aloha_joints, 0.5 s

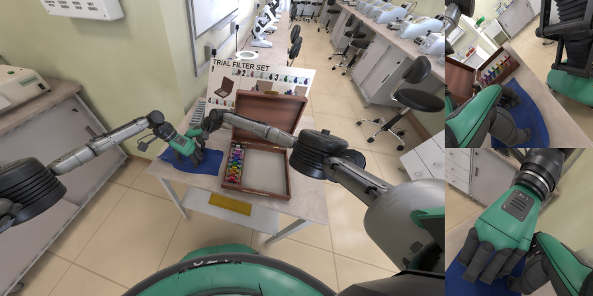R joints 65 11 -76 54 90 -48 -35, 554 58 16, -11 8 -99, 42 91 3, 55, tips 15 12 124, 21 82 125, 4 81 125, -12 82 122, -28 84 109. L joints 64 29 -76 66 105 -74 -88, 482 86 15, -1 0 -100, 42 91 0, 55, tips 16 -12 125, 21 -81 125, 4 -81 125, -12 -82 121, -28 -84 109. Torso joints 296. Base. Head -7 46. Camera 109 -10 547, 63 -9 -77, -13 -99 1
[1.115, 0.509, -1.323, 1.148, 1.824, -1.299, -1.544, 0.57, 0.016, -0.012, 0.125, 0.021, -0.081, 0.125, 0.004, -0.081, 0.125, -0.012, -0.082, 0.121, -0.028, -0.084, 0.109, 1.128, 0.198, -1.324, 0.935, 1.573, -0.841, -0.604, 0.57, 0.015, 0.012, 0.124, 0.021, 0.082, 0.125, 0.004, 0.081, 0.125, -0.012, 0.082, 0.122, -0.028, 0.084, 0.109, 0.296, 0.000, 0.000, 0.000, -0.127, 0.809]

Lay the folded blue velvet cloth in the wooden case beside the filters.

[1.113, 0.504, -1.325, 1.137, 1.824, -1.299, -1.549, 0.40, 0.015, -0.019, 0.125, 0.021, -0.072, 0.126, 0.004, -0.072, 0.125, -0.012, -0.072, 0.121, -0.028, -0.074, 0.109, 1.127, 0.194, -1.323, 0.926, 1.576, -0.843, -0.608, 0.40, 0.015, 0.020, 0.124, 0.021, 0.072, 0.125, 0.004, 0.073, 0.125, -0.012, 0.072, 0.122, -0.028, 0.075, 0.109, 0.296, 0.000, 0.000, 0.000, -0.124, 0.807]
